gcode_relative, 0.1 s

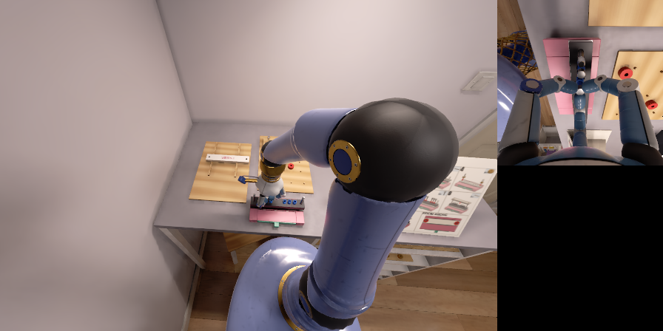R 355 116 80, 0 0 -100, 87 -50 0, 8, tips 0 -12 131, 11 5 132, -10 5 131. Base. Head 5 52. Camera 15 157 704, 62 5 -78, 8 -100 0

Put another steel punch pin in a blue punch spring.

G91 G1 X1.0 Y0.3 Z0.1 A0.0 B0.0 C0.0 S0.0
